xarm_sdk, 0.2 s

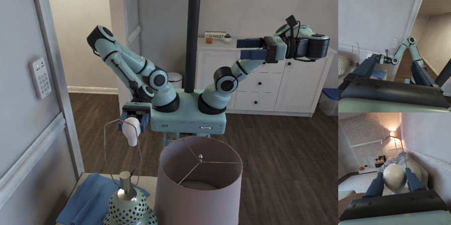R 462 -187 1072, 100 -1 0, -1 -100 0, 58. L 301 155 1287, -4 -100 -7, -100 4 6, 94. Camera 1123 -27 1511, -86 -5 -50, -7 100 1
right.set_servo_cartesian([462.0, -187.4, 1072.4, 103.1, -89.8, 76.4])
right.set_gripper_position(527)
left.set_servo_cartesian([300.7, 155.3, 1286.9, 138.4, -84.7, -50.7])
left.set_gripper_position(850)

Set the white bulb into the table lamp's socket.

right.set_servo_cartesian([479.0, -186.6, 1072.5, 103.1, -89.8, 78.4])
right.set_gripper_position(484)
left.set_servo_cartesian([300.6, 155.3, 1286.9, 138.3, -84.7, -50.7])
